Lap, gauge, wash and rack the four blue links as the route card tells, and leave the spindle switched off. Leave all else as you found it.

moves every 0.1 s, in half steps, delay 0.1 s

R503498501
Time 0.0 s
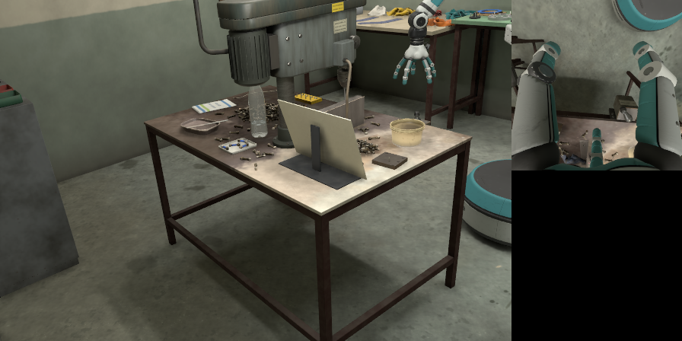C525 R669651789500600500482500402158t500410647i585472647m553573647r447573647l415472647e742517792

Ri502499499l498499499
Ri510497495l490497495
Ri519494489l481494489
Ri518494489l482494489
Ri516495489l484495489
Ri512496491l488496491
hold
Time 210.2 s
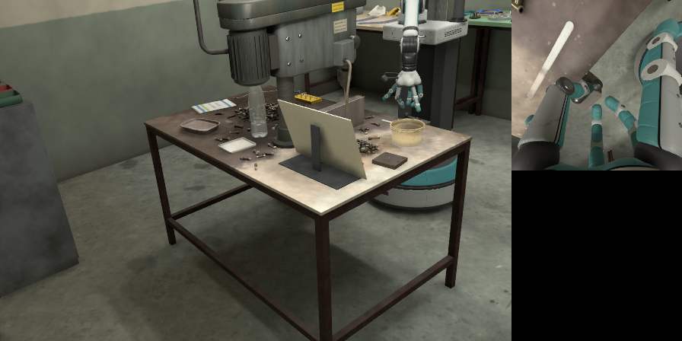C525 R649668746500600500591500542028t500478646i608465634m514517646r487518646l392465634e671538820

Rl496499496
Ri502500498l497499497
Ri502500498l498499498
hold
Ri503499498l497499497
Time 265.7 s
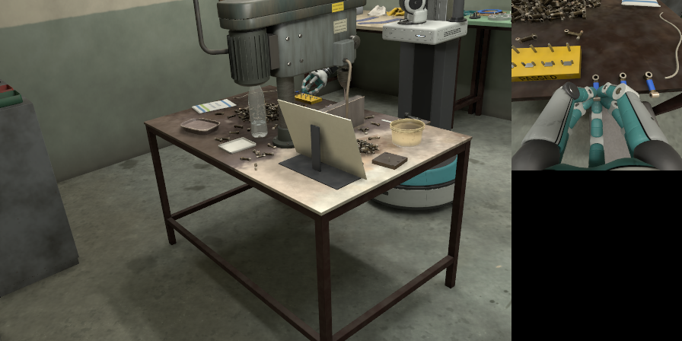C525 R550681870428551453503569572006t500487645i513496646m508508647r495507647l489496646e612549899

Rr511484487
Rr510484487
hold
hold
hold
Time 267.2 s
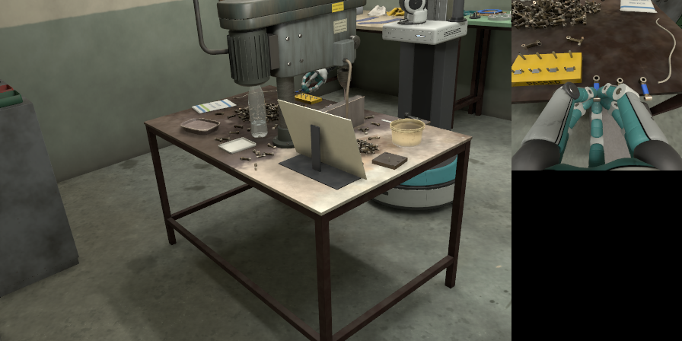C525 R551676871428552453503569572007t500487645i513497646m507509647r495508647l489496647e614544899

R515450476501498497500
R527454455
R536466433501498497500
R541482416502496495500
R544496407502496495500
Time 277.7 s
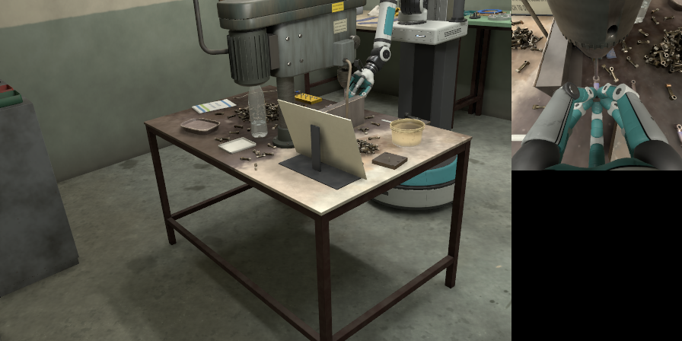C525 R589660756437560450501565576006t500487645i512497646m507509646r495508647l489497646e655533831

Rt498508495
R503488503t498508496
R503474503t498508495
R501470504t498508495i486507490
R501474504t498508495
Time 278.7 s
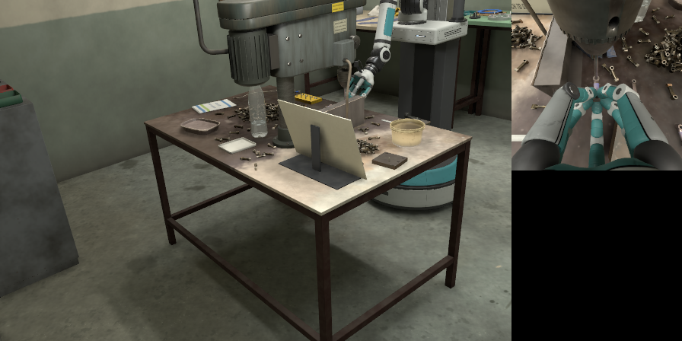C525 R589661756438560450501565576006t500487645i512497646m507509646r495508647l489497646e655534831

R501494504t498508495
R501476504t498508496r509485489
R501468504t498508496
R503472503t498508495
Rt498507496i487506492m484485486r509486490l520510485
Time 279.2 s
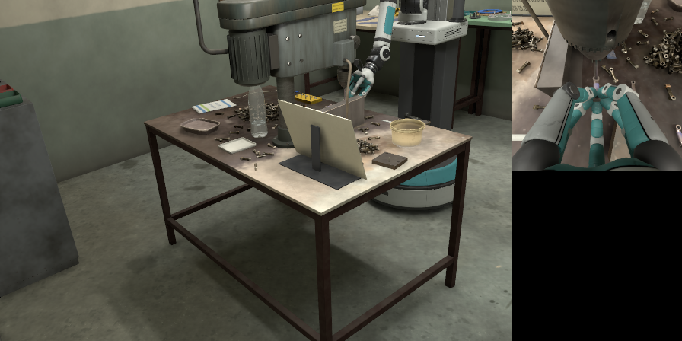C525 R589657756438560449501565576006t500487645i512497646m507509646r495508647l489497646e655533831

R501504504t498508495i485507490m483483484r510484488l522511483
R501520504t498509495
R501526504t498509495
R501524504t498508495r509485489
R501506504t498508495
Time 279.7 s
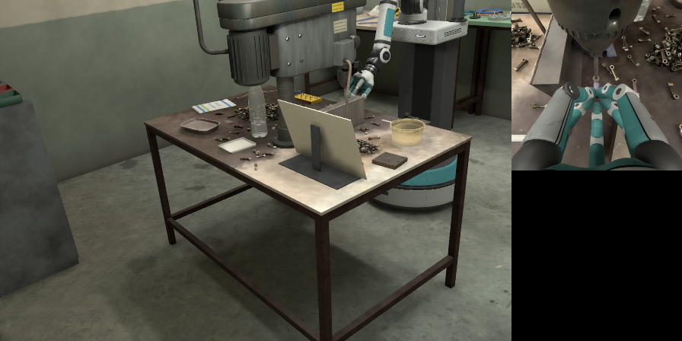C525 R589661756438560450501565576006t500487645i512497646m507509646r495508647l489497646e655534831

R501484504t498508495
R503470503t498508496l522512483
R501466504t498508495
Rt498508495
R501500504t498508495
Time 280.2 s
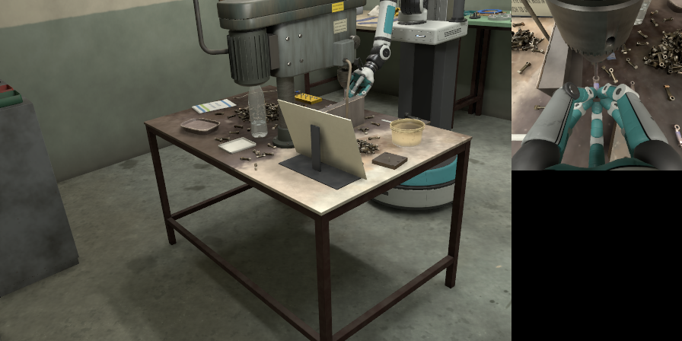C525 R589657756438560450501565576006t500487645i512497646m507509646r495508647l489497646e656532832

R503516503t498508496
R503526503t498508496
R501532504t498508496
R501532502t498508495
R501530504t498508495
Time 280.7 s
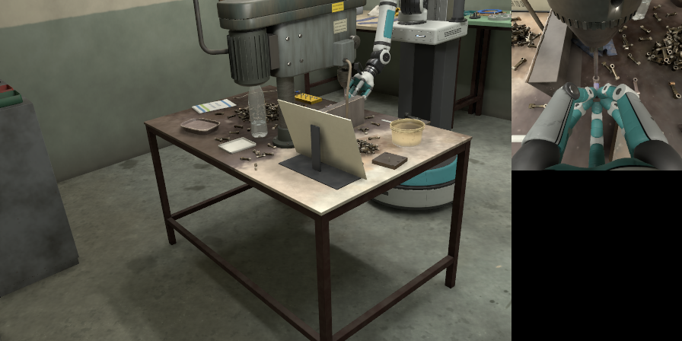C525 R589663756438560450501565576006t500487645i512497646m507509646r495508647l489497646e655535830

R504526507t498507496i486506491r509486490l522511484
R510518511t498505497i490505493m487487489r507488492l517508488
R513506513t498504498l517508489
R510500509t498504498
Rt498505498i490505494
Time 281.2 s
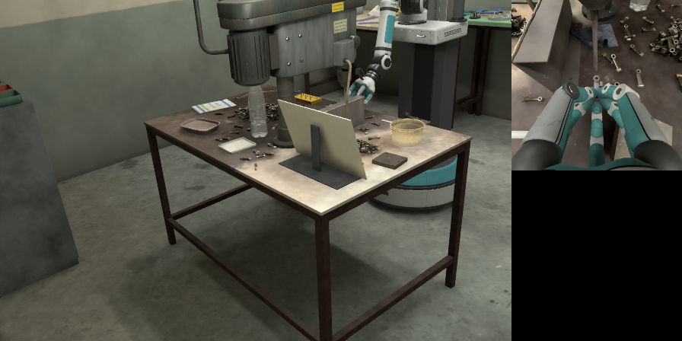C525 R591668758438560450501565576007t500487645i512497645m507509646r494508647l489496647e654539828

Rt498505497
R501498502t498505497l517509488
Rt498505497
Rt498505497
Rt498505497
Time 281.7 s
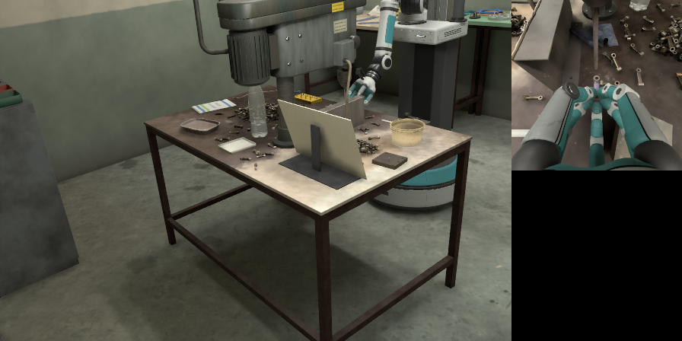C525 R592669758438560450501565576007t500487645i513497646m507509646r494508647l489496647e654539828

Rt498505497
Rt498505497
Rt498505497
Rt498505497
Rt498505498
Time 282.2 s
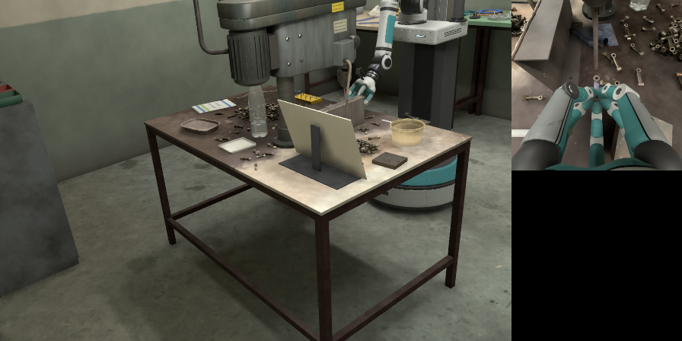C525 R592669758438560450501565576007t500487645i513497646m507509646r494508647l489496647e654539828

Rt498505498
Rt498505497
Rt498505497
Rt498505497
Rt498505497
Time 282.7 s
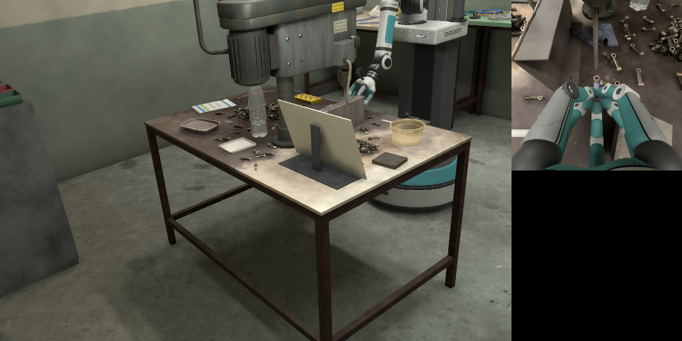C525 R592669758438560450501565576007t500487645i513497646m507509646r494508647l489496647e654539828

Rt498505497
Rt498505497
Rt498505498i490504494
Rt498505498
Rt498505497
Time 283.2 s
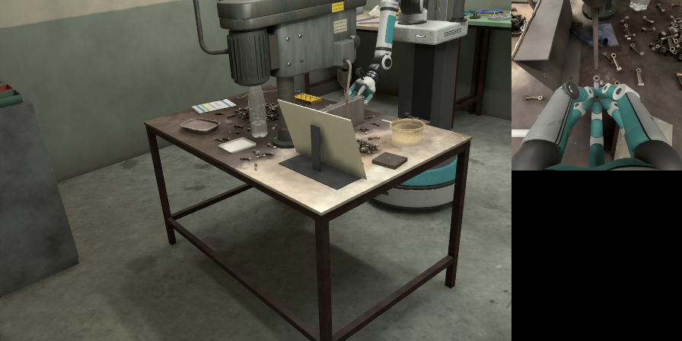C525 R592669758438560450501565576007t500487645i512497646m507509646r494508647l489496647e654539828

Rt498505497
Rt498505497
R506496506t498505497
R513496513t498505497
R525496523t498505497
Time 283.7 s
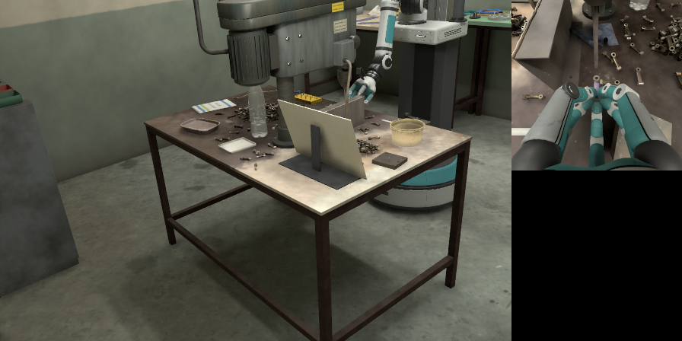C525 R593668758438560450501565576007t500487645i512497646m507509646r494508647l489496647e654539828

R536494536499500503500t498505498
R534486550t498505498
R525476561497502503500t498505497m488487489
R512474578496502506500t498505497
R499480591496500506500t498507496i488505492m486486488r508487491l518510487
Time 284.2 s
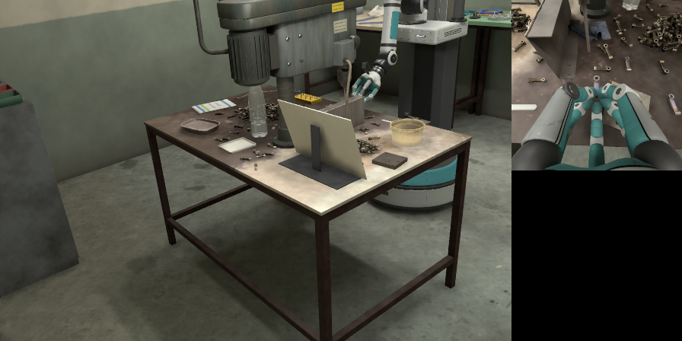C525 R600665771436557449500566575007t500487645i512497646m507509646r494508647l489496647e657533830

R490494601497500503500t498508496i486506491m485484486r509486490l520511485
R487506604497502503500t498507496i487506492m486485487l519511486
R485512604497502503500t498505498i490505494m488487489r507488492l517509489
R486516602497502503500t498505498
R488528589497502503500t498505497
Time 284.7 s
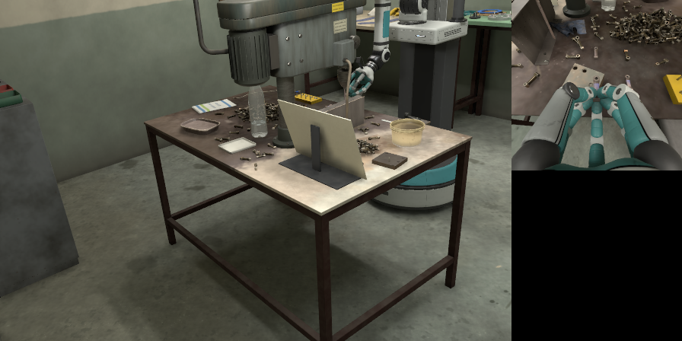C525 R597665796434554448498568573007t500487645i512497645m507509646r494508647l489497647e648530839

R490542571498502505500t498505497l517509488
R493542549496502506500t498505497
R496534527498502505500t498505497
R498520513499502503500t498505497
Rt498505497
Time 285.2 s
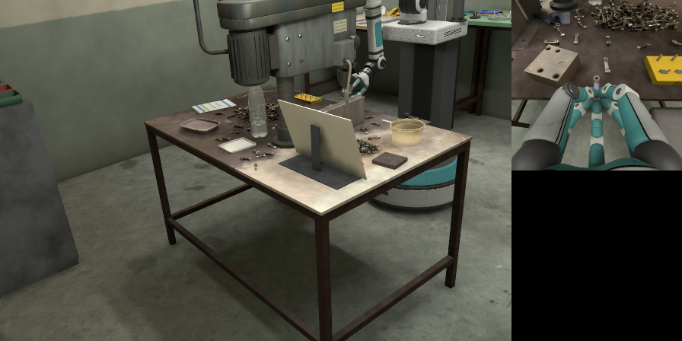C525 R595674812431550447496570571007t500487645i512497646m507509646r494508647l489497647e635542842

Rt498505497
Rt498505497
Rt498505497
Rt498505497
Rt498505497
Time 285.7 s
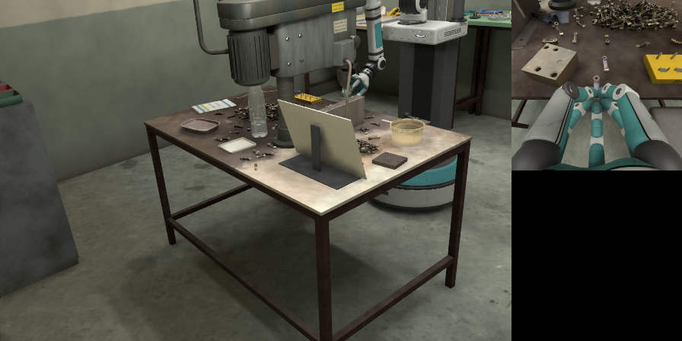C525 R595675813431549448496570571007t500487645i512497646m507509646r494508647l489497647e634543842

Rt498505497
Rt498505497
Rt498505497
Rt498505497
Rt498505497
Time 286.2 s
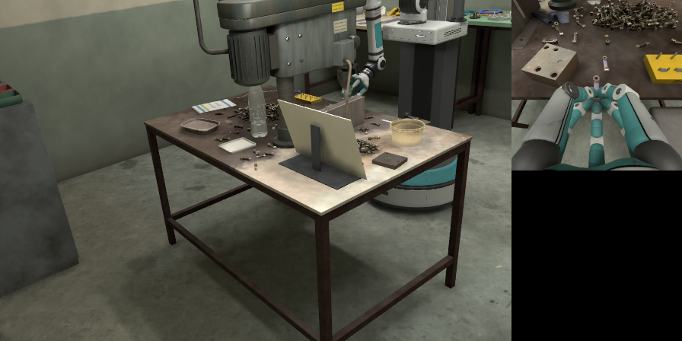C525 R595675813431549448497570571007t500487645i512497646m507509646r494508647l489497647e634543842

Rt498505498
Rt498505498
Rt498505497
Rt498505497
Rt498505497
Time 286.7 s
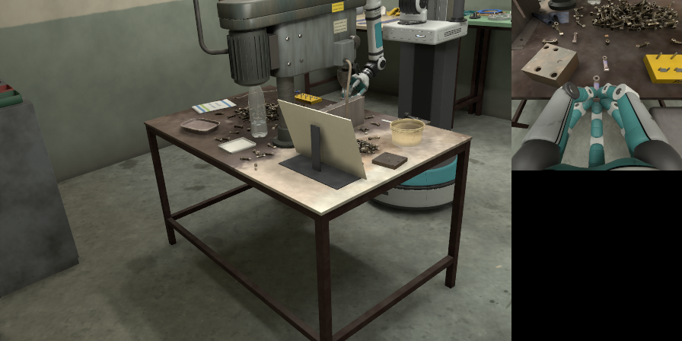C525 R595675813431549448497570571007t500487645i512497646m507509646r494508647l489497647e634543842

Rt498505497
Rt498505497
Rt498505497
Rt498505497
Rt498505497
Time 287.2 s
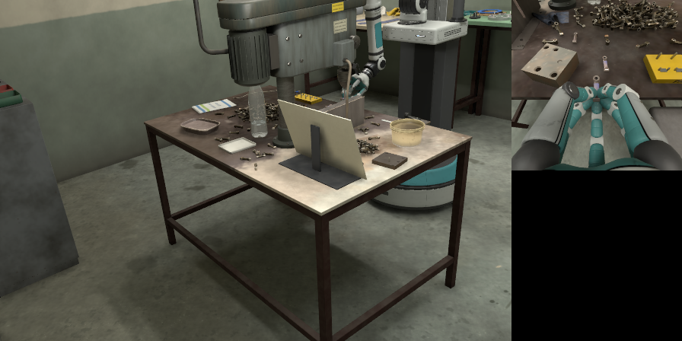C525 R595675813431549448497570571007t500487645i512497646m507509646r494508647l489497647e634543842

Rt498505497
R500504500t498505498i490504494
R497512497499500496500t498505498
R496520495t498505497l517508488
R497524497497502497500t498505497m487488489
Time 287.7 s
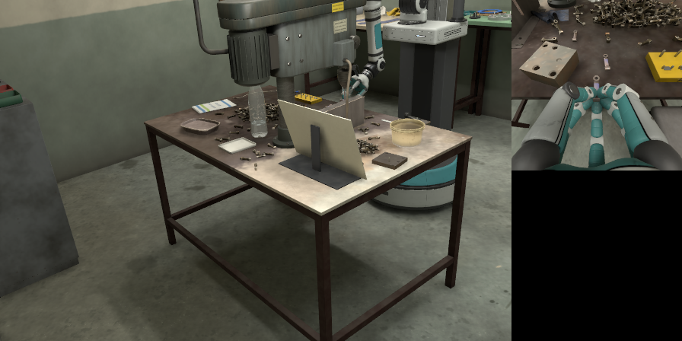C525 R594677812431550447498571571007t500487645i512497646m507509646r494508647l489497647e634544842

R497522499t498505497
R501512502t498505498
R499504503t499503499i494503497m493493495r504494496l509505495
Rt500501500i499500500m499499500r501500500l501501500
R498500501t500499500i501500500m500501500r500501500l499500500
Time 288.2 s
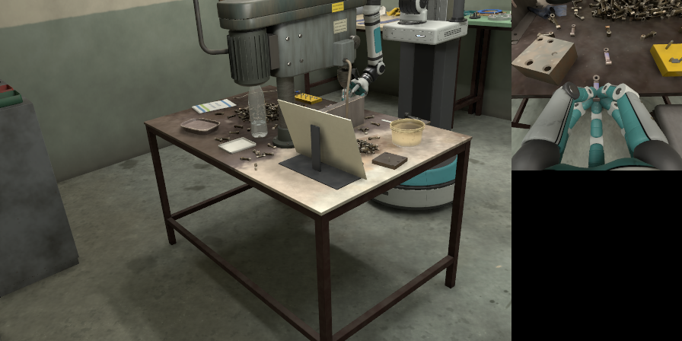C525 R594681811431550447499572570007t500486646i513496646m507509647r494508647l488496647e632548841

Rm500501500
Rt500499499i501500499m500501499r500501499l499500499
Rt500499500
Rt500495500i504499500m502504500r498503500l496499500
Rt500492501i507498501m505507500r496506500l492497500
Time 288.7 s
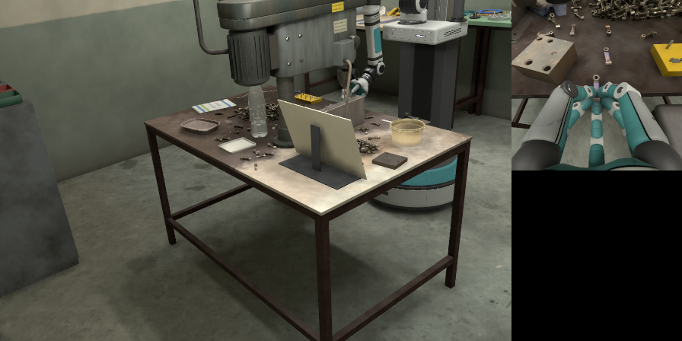C525 R594682811431550447499572570011t500485645i514496645m508511646r493510647l487496646e632548841

Rt500492501m506508500r495507500l491497500
R501498502t500497501i503499501m504505501
Rt500501501m501501501r498503500l498499501
Rt500503500i499500500l501500500
Rt500502500
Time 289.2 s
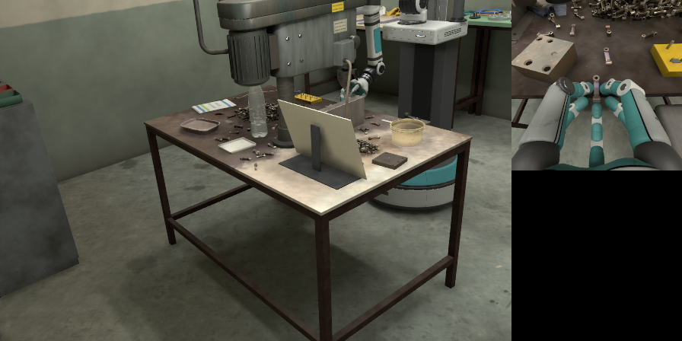C525 R594682811431550447499572570027t500478647i520494647m513518647r488516647l478493646e632548840

Rl502501500
hold
hold
hold
hold
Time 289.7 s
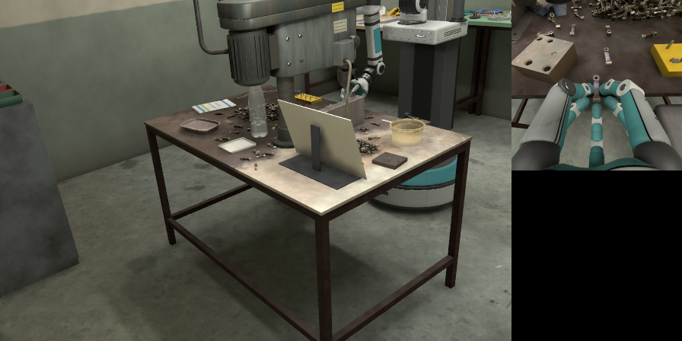C525 R594682811431550447499572570025t500480647i519494646m512517647r488517647l480494647e632548840

hold
hold
hold
hold
hold
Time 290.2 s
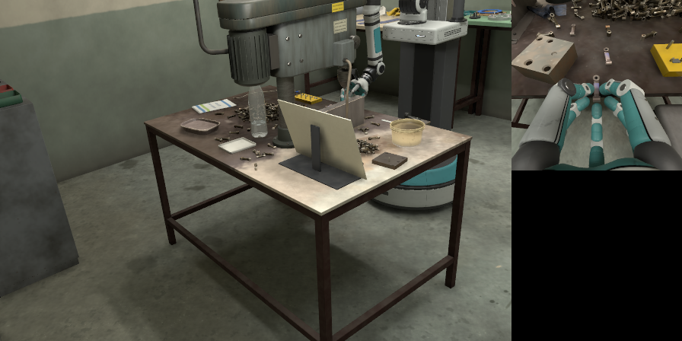C525 R594682811431550447499572570025t500480647i519494646m512517647r488517647l481494647e632548841

hold
hold
hold
hold
hold
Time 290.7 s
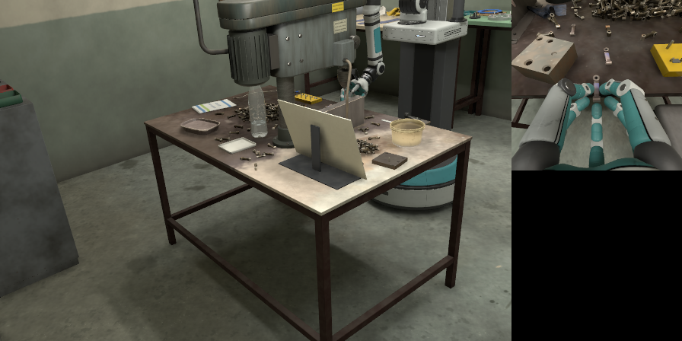C525 R594682811431550447499572570025t500480647i519494646m512517647r488517647l481494647e632548841

hold
hold
hold
hold
hold
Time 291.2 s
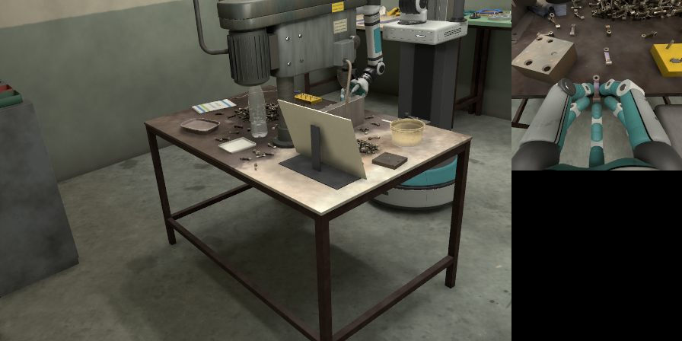C525 R594682811431550447499572570025t500480647i519494646m512517647r488517647l481494647e632548841

hold
hold
hold
hold
hold
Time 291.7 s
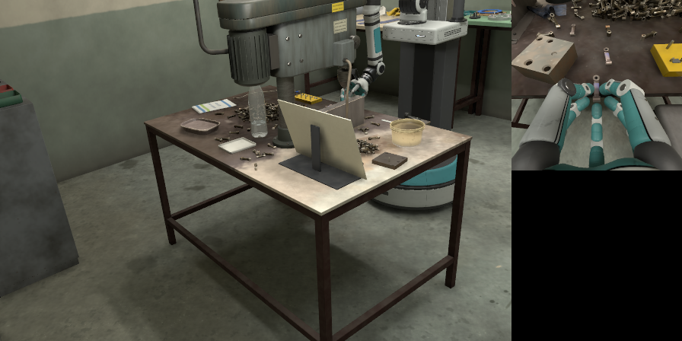C525 R594682811431550447499572570025t500480647i519494646m512517647r488517647l481494647e632548841

hold
hold
hold
hold
hold
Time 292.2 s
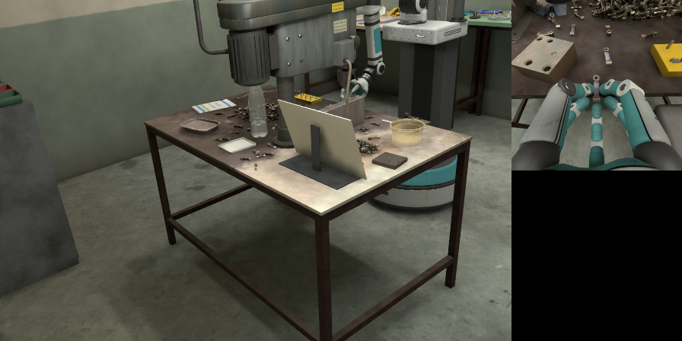C525 R594682811431550447499572570025t500480647i519494646m512517647r488517647l481494647e632548841

hold
hold
hold
hold
hold
